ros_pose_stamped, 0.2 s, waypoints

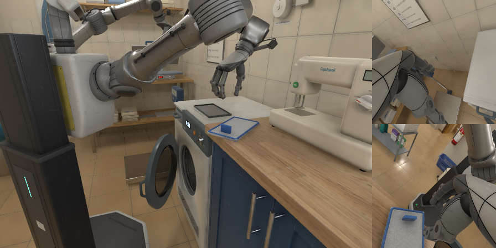R 261 -552 1058, 0 0 -100, -81 58 0, 49, tips 13 18 134, 25 84 135, 6 84 135, -11 84 131. L 698 -40 1223, 0 0 -100, -100 0 0, 104, tips 9 10 133, 25 -112 135, 6 -113 135, -11 -113 131. Camera -444 -735 1211, 83 42 -35, 45 -89 0
right_pose: {position: {x: 0.2612, y: -0.5515, z: 1.0579}, orientation: {x: -0.457, y: 0.890, z: -0.001, w: 0.002}}
right_gripper: {position: 0.0489}
right_thumb: {thumb_x: 0.0133, thumb_y: 0.0185, thumb_z: 0.1340}
right_index: {index_x: 0.0248, index_y: 0.0836, index_z: 0.1351}
right_middle: {middle_x: 0.0065, middle_y: 0.0836, middle_z: 0.1352}
right_ring: {ring_x: -0.0113, ring_y: 0.0845, ring_z: 0.1314}
left_pose: {position: {x: 0.6981, y: -0.0400, z: 1.2228}, orientation: {x: 0.707, y: -0.707, z: -0.002, w: 0.000}}
left_gripper: {position: 0.1037}
left_thumb: {thumb_x: 0.0088, thumb_y: 0.0099, thumb_z: 0.1331}
left_index: {index_x: 0.0249, index_y: -0.1125, index_z: 0.1348}
left_middle: {middle_x: 0.0065, middle_y: -0.1125, middle_z: 0.1353}
left_ring: {ring_x: -0.0114, ring_y: -0.1132, ring_z: 0.1313}

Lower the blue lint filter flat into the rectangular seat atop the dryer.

right_pose: {position: {x: 0.2483, y: -0.5538, z: 1.0418}, orientation: {x: -0.529, y: 0.849, z: 0.000, w: 0.002}}
right_gripper: {position: 0.0488}
right_thumb: {thumb_x: 0.0131, thumb_y: 0.0182, thumb_z: 0.1340}
right_index: {index_x: 0.0248, index_y: 0.0836, index_z: 0.1350}
right_middle: {middle_x: 0.0065, middle_y: 0.0839, middle_z: 0.1352}
right_ring: {ring_x: -0.0113, ring_y: 0.0846, ring_z: 0.1313}
left_pose: {position: {x: 0.6982, y: -0.0401, z: 1.2227}, orientation: {x: 0.707, y: -0.707, z: -0.001, w: 0.000}}
